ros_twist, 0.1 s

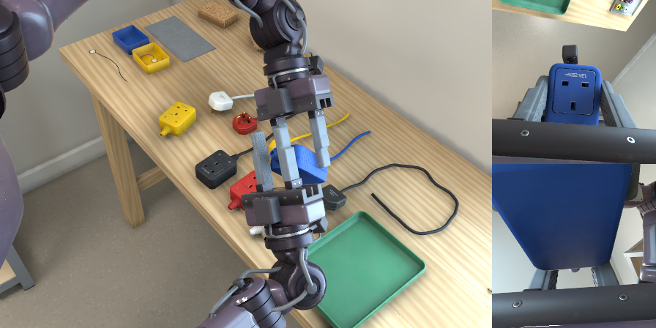R 455 225 344, -27 66 70, -77 29 -57, 32. L 509 246 282, 29 -64 -72, 77 -30 57, 54. Camera 484 -294 849, -8 68 -73, 99 12 0

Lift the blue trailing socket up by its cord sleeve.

right_twist: {linear: {x: -0.011, y: 0.031, z: 0.037}, angular: {x: 0.00, y: 0.00, z: 0.00}}
right_gripper: {position: 0.032}
left_twist: {linear: {x: 0.000, y: 0.000, z: 0.000}, angular: {x: 0.00, y: 0.00, z: 0.00}}
left_gripper: {position: 0.044}
